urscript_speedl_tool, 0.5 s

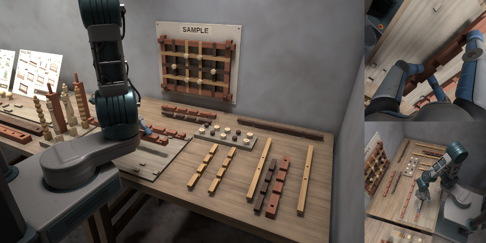R -245 521 900, 1 100 0, 48 -1 88, 17, tips 0 -17 156, 118 0 143, 0 19 157, -118 0 143. Base. Camera 1410, -1 48 87, 100 3 0

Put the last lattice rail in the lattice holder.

speedl(in_tool([-0.007, -0.172, 0.039, 0.00, -0.01, -0.02]), a=5)
rq_move(252)
set_thumb([0.000, -0.002, 0.002])
set_index([0.000, 0.000, 0.000])
set_middle([0.000, 0.000, -0.002])
set_ring([0.000, 0.000, 0.000])
set_base([0.000, 0.000, 0.000])
